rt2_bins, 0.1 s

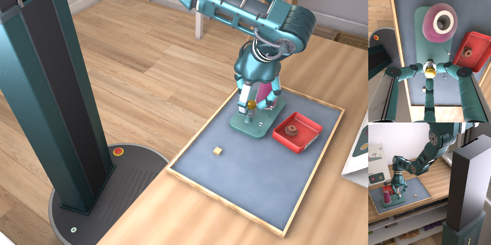R 457 5 847, 0 0 -100, 70 -72 0, 34, tips 0 -25 153, 22 13 152, -22 13 152. Base. Camera 473 -587 1368, -21 67 -72, 96 29 -1

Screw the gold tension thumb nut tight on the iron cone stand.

0 128 128 128 128 129 169 197 128 128 128 128 128 128 128 128 128 128 128 128
